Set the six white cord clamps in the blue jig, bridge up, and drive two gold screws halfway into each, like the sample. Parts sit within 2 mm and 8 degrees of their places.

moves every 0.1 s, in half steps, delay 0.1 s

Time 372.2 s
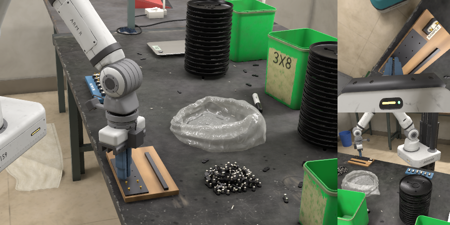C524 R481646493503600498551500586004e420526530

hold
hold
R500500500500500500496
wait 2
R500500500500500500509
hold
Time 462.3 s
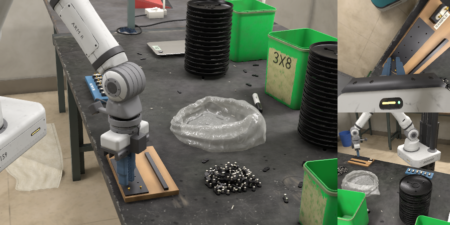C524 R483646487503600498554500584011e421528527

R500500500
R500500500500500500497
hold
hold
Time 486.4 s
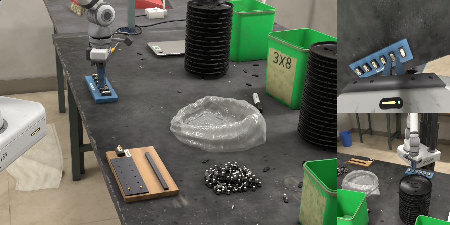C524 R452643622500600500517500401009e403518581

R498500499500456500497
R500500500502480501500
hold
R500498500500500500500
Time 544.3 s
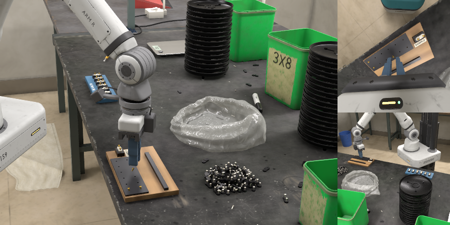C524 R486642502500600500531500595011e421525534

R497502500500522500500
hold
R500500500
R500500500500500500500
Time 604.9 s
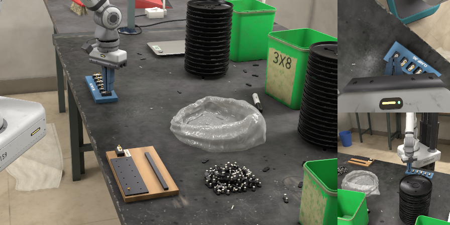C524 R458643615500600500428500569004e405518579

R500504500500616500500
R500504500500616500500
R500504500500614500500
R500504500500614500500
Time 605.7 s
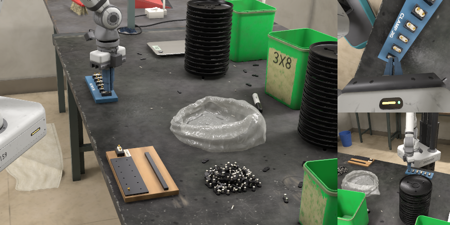C524 R458643615500600500576499565004e405518579

R500504500500616500500
R500504500500616500500
R500504500499616502500
R500504500499616502500
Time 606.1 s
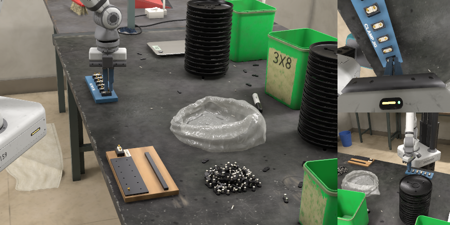C524 R458643615500600500599500488004e406518579

R500504500498616499500
R500504500498590499500
R500504500500546500500
hold
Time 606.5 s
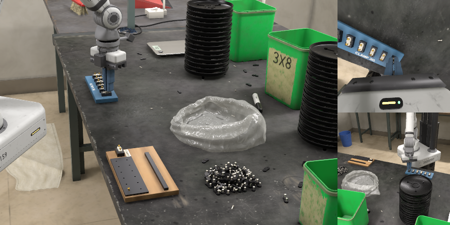C524 R458644615500600500574500433004e406518579

hold
R500502500
R500500500500500500510
R500500500500500500506
hold
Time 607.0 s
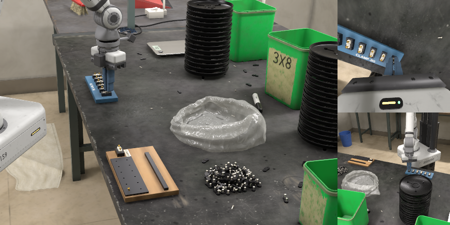C524 R458644615500600500574500432011e406518579

hold
hold
hold
R499500502500492500500
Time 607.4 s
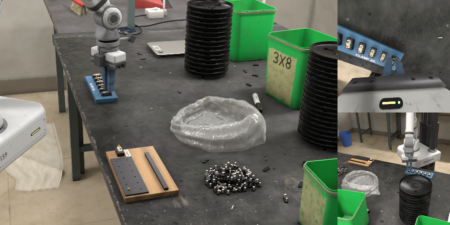C524 R458644615500600500574500432009e406518579

R499498502500452500500
R500498500500408500500
R501498498500384500500
R500498500502380501500
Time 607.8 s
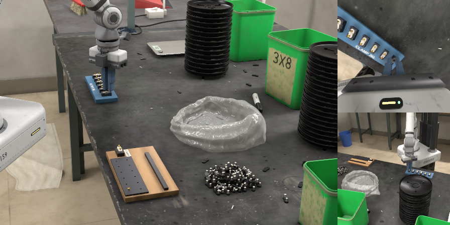C524 R458643615500600500596500471009e405518579

R498498499502378501500
R500500500500378500500
R500500500500380500500
R500500500500380500500
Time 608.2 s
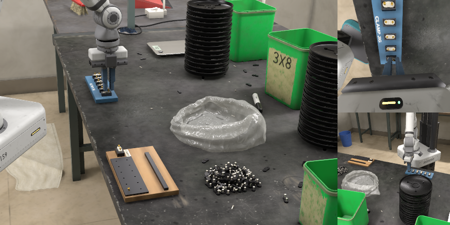C524 R458643615500600500583500556009e405518579

R500500500500380500500
R500500500500380500500
R500500500499378502500
R500500500499378502500
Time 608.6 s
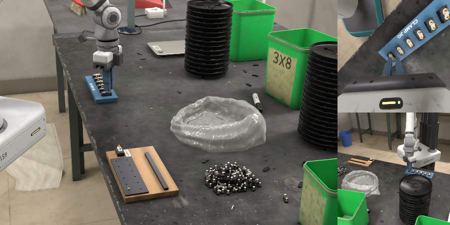C524 R458643615501600500510500599009e405518579

R500500500502380501500
R500500500502380501500
R500500500500380500500
R500500500500378500500
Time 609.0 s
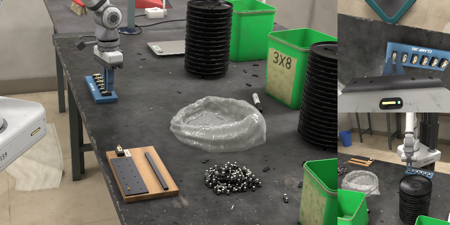C524 R458643615500600500429500571009e405518579

R500500500500378500500
R500498500500380500500
R500498500500380500500
R500500500500380500500
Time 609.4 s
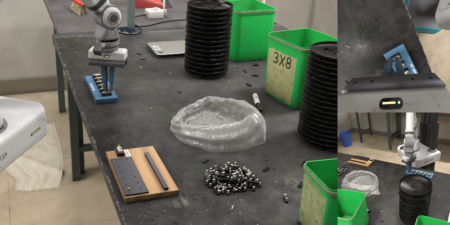C524 R458643615500600500400500490009e405518578

R500500500500380500500
R500500500500378500500
R498500499500378500500
R500500500502380501500
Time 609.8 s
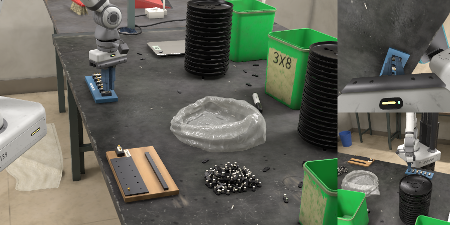C524 R458643615501600500445500417009e405518579

R500500500502380501500
R500500500500386500500
R500500500500416500500
R500500500500452500491
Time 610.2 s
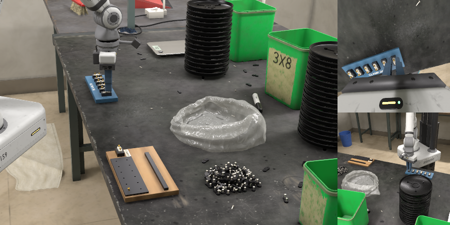C524 R458643615500600500524500403009e405518579

R500502500500480500500
hold
R500500500
hold
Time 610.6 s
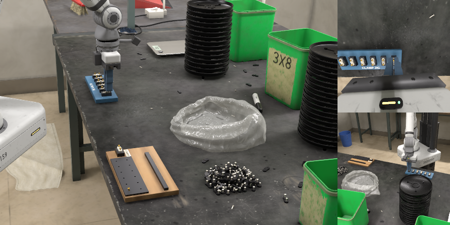C524 R458643615500600500537500407003e405518579

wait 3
R500502500
R500504500500508500500
R500504500500546500500
R500504500500588500500
R500504500500610500500
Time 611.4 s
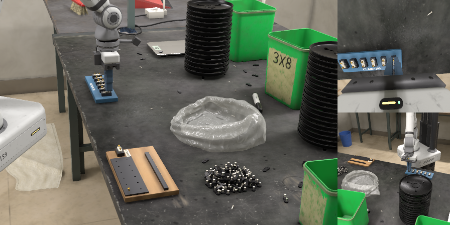C524 R458643615500600500516500401003e405518579

R500504500500614500500
R500504500500616500500
R500504500500616500500
R500504500500616500500
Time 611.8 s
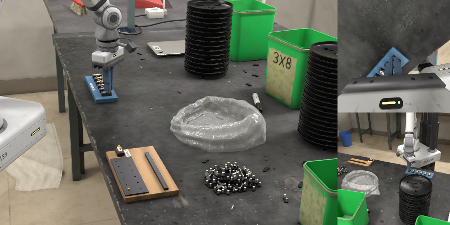C524 R458643615500600500439501421003e405518579

R500504500500616500500
R500504500499616502500
R500504500499616502500
R500504500498616499500
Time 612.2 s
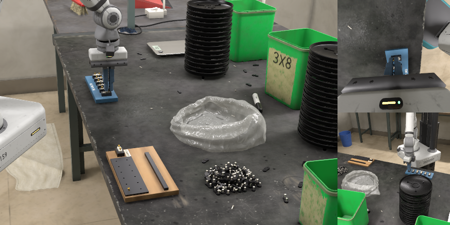C524 R458643615500600500400500493003e406518579

R500504500498616499500
R500504500500614500500
R500504500500614500500
R500504500500616500500
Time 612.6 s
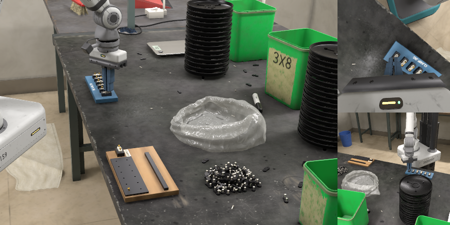C524 R458643615500600500427500569003e405518579

R500504500500616500500
R500504500500616500500
R500504500500616500500
R500504500500616500500
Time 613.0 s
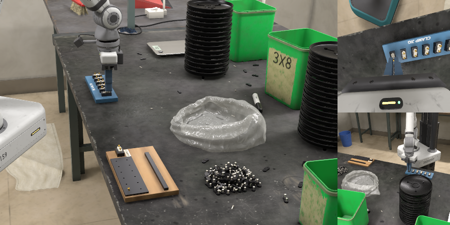C524 R458643615500600500502500600003e405518579

R500504500500616500500
R500504500500616500500
R500504500500616500500
R500504500498616499500
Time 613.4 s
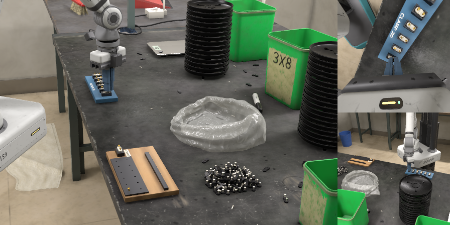C524 R458643615500600500576500565003e406518579

R500504500498616499500
R500504500500616500500
R500504500500614500500
R500504500500614500500
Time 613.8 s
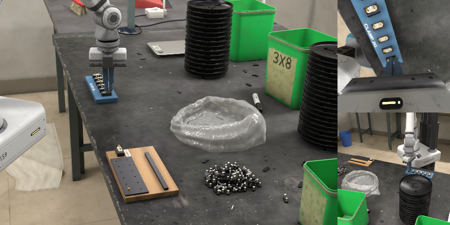C524 R458644615500600500599500488004e406518579

R500504500500608500500
R500504500500570500500
R500504500500528500500
hold
